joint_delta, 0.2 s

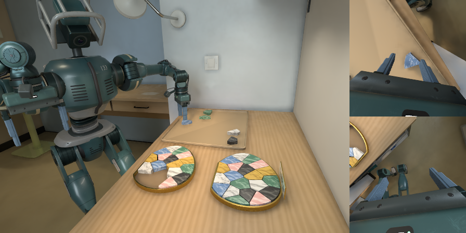R joints 114 66 -90 124 -69 102 -119, 340 -257 229, 0 0 -100, 0 -100 0, 110. L joints 104 108 -111 137 82 -88 -87, 247 393 60, 0 -1 -100, -89 45 -1, 65. Torso joints 330. Base. Camera 980 -355 444, -68 64 -35, 70 71 -7

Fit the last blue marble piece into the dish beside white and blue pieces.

R498501498502497498500500 L498545487480480509457500 T502 B500500500
